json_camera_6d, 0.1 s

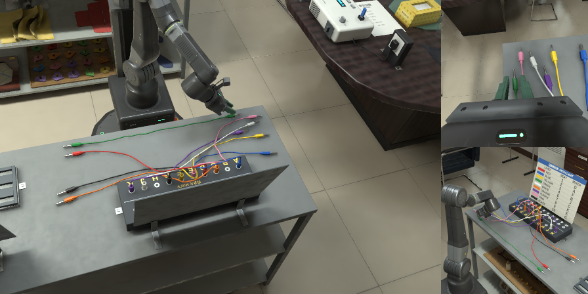R 42 -150 1611, 59 29 75, 31 78 -55, 23. Base. Camera 1232, 12 -60 -79
{"arm": {"position": [0.042, -0.150, 1.611], "rotation": [0.742, -0.557, -0.374, 0.309, 0.778, -0.547], "gripper": 0.023}, "base": [0.000, 0.000, 0.000]}

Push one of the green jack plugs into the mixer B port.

{"arm": {"position": [0.039, -0.146, 1.616], "rotation": [0.740, -0.561, -0.370, 0.317, 0.777, -0.544], "gripper": 0.023}, "base": [0.000, 0.000, 0.000]}
